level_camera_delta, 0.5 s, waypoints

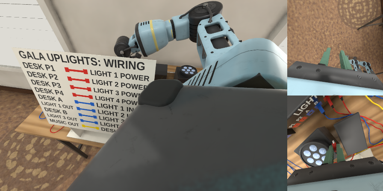R -81 429 481, 2 100 2, 86 -1 -50, 10. L -466 237 -460, -29 94 18, 54 0 84, 30. Base. Head -58 48. Camera 569, 0 74 67, 100 0 0

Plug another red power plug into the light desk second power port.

R522515587500473500490 L500500500 B500500500
